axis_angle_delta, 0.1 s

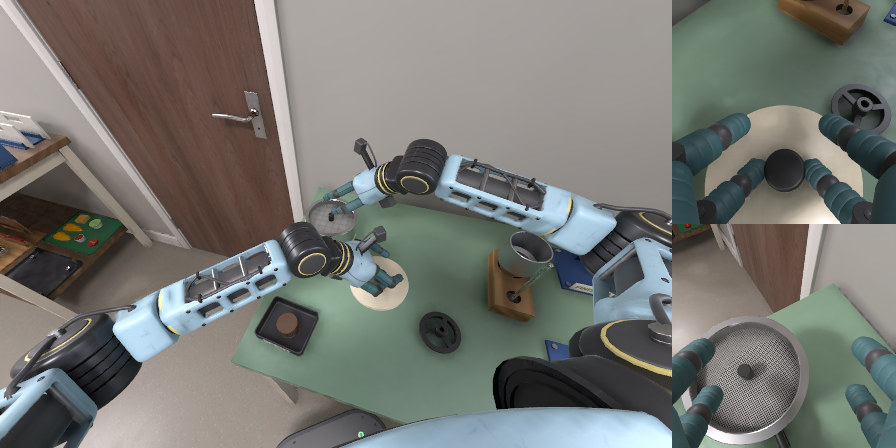R 549 -203 216, 64 29 -71, 41 -91 0, 89, tips 18 -53 131, 19 52 131, -19 53 131, -19 -52 131. L 369 -218 146, 0 -73 -68, -100 0 0, 44, tips 19 30 131, 19 -30 131, -19 -20 133, -19 21 133. Base. Head -19 49. Camera 128 -26 636, 62 -21 -76, -32 -95 0

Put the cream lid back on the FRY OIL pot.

right position: -1.4 -7.6 0.9; rotation: -0.52 0.85 0.10 0.1; gripper: 9.0; thumb: 0.0 0.0 0.0; index: 0.0 0.0 0.0; middle: 0.0 0.1 0.0; ring: 0.0 -0.1 0.0
left position: 4.2 1.1 6.2; rotation: 0.01 0.01 1.00 8.0; gripper: 4.4; thumb: 0.0 0.0 0.0; index: 0.0 0.0 0.0; middle: 0.0 1.2 -0.3; ring: 0.0 -1.2 -0.3
base: 0.0 0.0 0.0
